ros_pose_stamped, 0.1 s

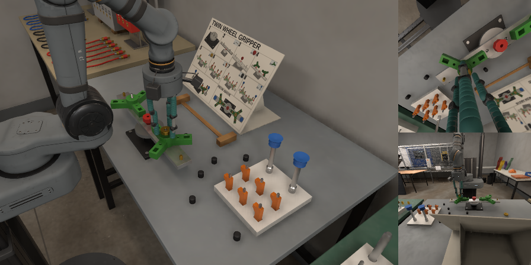R 412 -54 979, -1 3 -100, -16 99 3, 41. Base. Camera 106 -686 1523, 43 65 -63, 83 -56 0
pose: {position: {x: 0.4121, y: -0.0539, z: 0.9789}, orientation: {x: 0.079, y: -0.997, z: -0.013, w: 0.003}}
gripper: {position: 0.0407}
base: {forward: 0.0000, left: 0.0000, turn_left: 0.000}

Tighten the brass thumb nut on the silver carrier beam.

pose: {position: {x: 0.4122, y: -0.0535, z: 0.9790}, orientation: {x: 0.227, y: -0.974, z: -0.017, w: 0.003}}
gripper: {position: 0.0424}
